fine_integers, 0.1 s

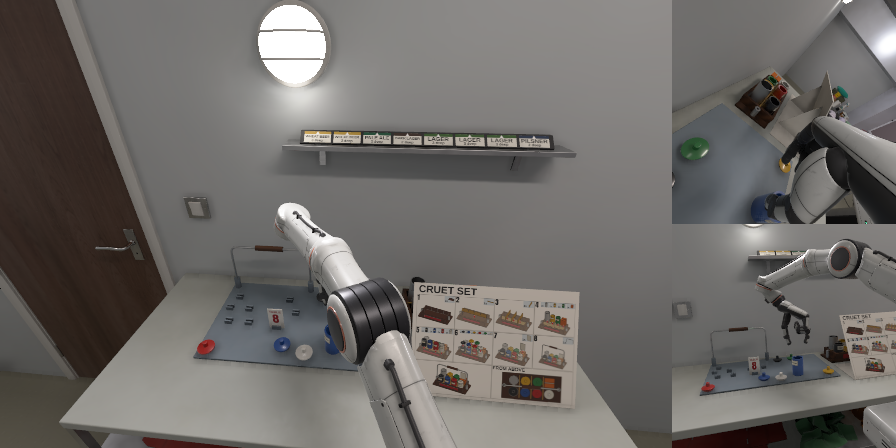R 676 204 156, -13 0 -99, -2 -100 0, 37, tips 22 26 177, 21 107 178, 9 62 105, -14 57 94, -31 55 85. Base. Camera 33 165 785, 87 7 -49, 8 -100 0
67587,20410,15594,-31342,342,2063,3684,2181,2614,17657,2142,10662,17801,863,6195,10500,-1435,5693,9384,-3052,5516,8470,0,0,0

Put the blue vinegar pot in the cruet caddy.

65940,21667,15259,-31107,2199,2360,3682,2175,2600,17657,2135,10603,17797,847,6185,10489,-1446,5744,9334,-2984,5522,8459,2,9,0
